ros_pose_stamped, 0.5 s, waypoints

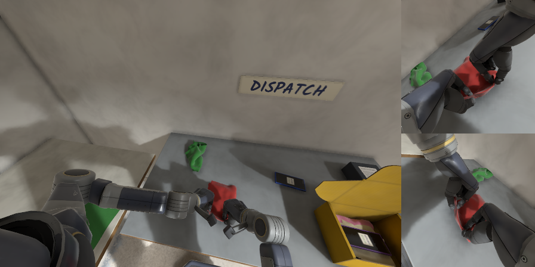R 331 -48 31, -13 19 -97, 90 44 -3, 0, tips 15 37 125, 16 53 126, 6 45 62, -10 43 56, -22 42 51. L 355 24 31, -11 -15 -98, -91 41 3, 0, tips 17 -33 125, 17 -49 125, 7 -45 63, -10 -42 56, -22 -42 51. Base. Head 10 42. Camera 115 15 685, 73 13 -67, 17 -98 0
right_pose: {position: {x: 0.3313, y: -0.0484, z: 0.0309}, orientation: {x: -0.529, y: -0.841, z: -0.046, w: 0.104}}
right_gripper: {position: 0.0000}
right_thumb: {thumb_x: 0.0153, thumb_y: 0.0375, thumb_z: 0.1252}
right_index: {index_x: 0.0164, index_y: 0.0526, index_z: 0.1259}
right_middle: {middle_x: 0.0061, middle_y: 0.0449, middle_z: 0.0624}
right_ring: {ring_x: -0.0102, ring_y: 0.0432, ring_z: 0.0560}
right_little: {little_x: -0.0220, little_y: 0.0416, little_z: 0.0510}
left_pose: {position: {x: 0.3553, y: 0.0236, z: 0.0309}, orientation: {x: 0.542, y: -0.836, z: 0.035, w: 0.086}}
left_gripper: {position: 0.0000}
left_thumb: {thumb_x: 0.0166, thumb_y: -0.0333, thumb_z: 0.1245}
left_index: {index_x: 0.0169, index_y: -0.0495, index_z: 0.1250}
left_middle: {middle_x: 0.0067, middle_y: -0.0451, middle_z: 0.0626}
left_ring: {ring_x: -0.0098, ring_y: -0.0424, ring_z: 0.0561}
left_little: {little_x: -0.0219, little_y: -0.0419, little_z: 0.0512}
base: {forward: 0.0000, left: 0.0000, turn_left: 0.000}
head: {pan: 0.175, tilt: 0.735}

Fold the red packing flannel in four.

right_pose: {position: {x: 0.3578, y: -0.0489, z: 0.0710}, orientation: {x: -0.528, y: -0.843, z: -0.060, w: 0.080}}
right_thumb: {thumb_x: 0.0162, thumb_y: 0.0512, thumb_z: 0.1206}
right_index: {index_x: 0.0185, index_y: 0.0389, index_z: 0.1209}
right_middle: {middle_x: 0.0061, middle_y: 0.0449, middle_z: 0.0628}
right_ring: {ring_x: -0.0107, ring_y: 0.0427, ring_z: 0.0554}
right_little: {little_x: -0.0213, little_y: 0.0409, little_z: 0.0516}
left_pose: {position: {x: 0.3775, y: 0.0244, z: 0.0613}, orientation: {x: 0.538, y: -0.839, z: 0.052, w: 0.064}}
left_thumb: {thumb_x: 0.0164, thumb_y: -0.0440, thumb_z: 0.1211}
left_index: {index_x: 0.0192, index_y: -0.0397, index_z: 0.1211}
left_middle: {middle_x: 0.0067, middle_y: -0.0443, middle_z: 0.0631}
left_ring: {ring_x: -0.0099, ring_y: -0.0426, ring_z: 0.0559}
left_little: {little_x: -0.0214, little_y: -0.0416, little_z: 0.0514}
base: {forward: 0.0001, left: 0.0002, turn_left: 0.000}
